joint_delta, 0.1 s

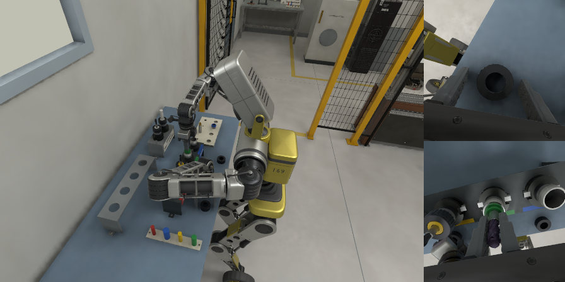R joints 112 27 -100 113 -72 83 -95, 355 -55 205, 0 0 -100, -2 -100 0, 15. L joints 90 18 -122 130 -96 83 39, 217 131 20, -11 36 -93, 96 29 0, 74. Torso joints 392. Base. Camera 84 749 980, 14 -74 -66, -98 -21 3

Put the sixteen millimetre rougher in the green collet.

R492502494508486489505491 L500500500501500500500500 B500500500
